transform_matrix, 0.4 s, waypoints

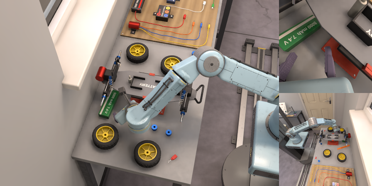R 716 81 77, 40 -69 -60, -60 -69 40, 72. Base. Camera 466 809 1301, 15 -53 -83, -97 -25 -2
matrix: 0.691 -0.602 0.400 0.716 -0.205 -0.694 -0.690 0.081 0.693 0.395 -0.603 0.077; gripper: 0.072
base: 0.000 0.000 0.000

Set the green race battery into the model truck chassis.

matrix: 0.691 -0.602 0.401 0.727 -0.204 -0.694 -0.690 0.079 0.694 0.395 -0.603 0.078
